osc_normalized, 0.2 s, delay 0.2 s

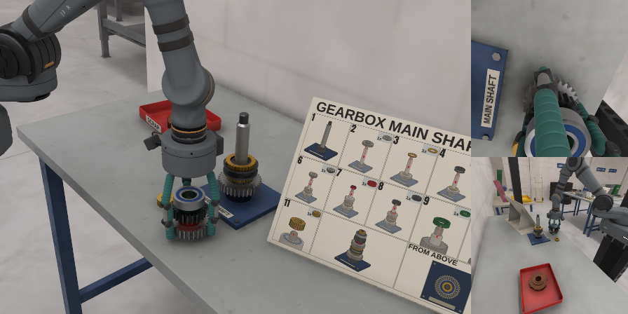R 372 -346 21, 1 -1 -100, -52 -85 0, 78. Camera -102 -951 614, 61 62 -49, 73 -68 5

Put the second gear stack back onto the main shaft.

[0.004, -0.002, 0.163, 0.000, 0.000, 0.000, -0.08]
